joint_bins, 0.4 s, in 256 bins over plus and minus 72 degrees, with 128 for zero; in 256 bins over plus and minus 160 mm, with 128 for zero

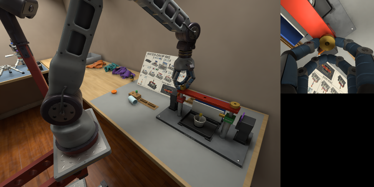R joints 9 24 101 0 55 -164, 834 -84 972, 1 0 -100, -90 43 -1, 24, tips 18 -20 146, 18 20 146, -18 5 141, -18 -5 141. Torso joints 353. Base. Camera 355 -488 1291, 42 75 -52, 85 -52 -6

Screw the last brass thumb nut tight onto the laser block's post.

130 130 125 128 130 212 18 128 129 128 128 127 128 128 128 129 128 128 129 128 128 128 128
